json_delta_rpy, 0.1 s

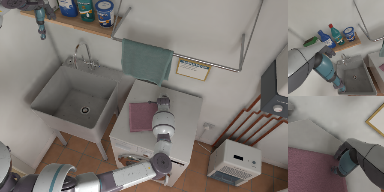R 773 -669 876, 4 0 -100, 96 -27 4, 33, tips 22 31 153, 30 85 154, 6 86 154. L 687 -63 1649, 0 0 -100, -100 0 0, 119, tips 21 13 152, 30 -130 154, 6 -130 154. Camera -98 -508 2265, 56 -1 -83, 3 -100 4

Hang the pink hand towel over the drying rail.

{"right": {"position": {"x": -1.0, "y": 0.0, "z": -0.8}}, "left": {"position": {"x": 0.0, "y": 0.1, "z": 0.0}}}
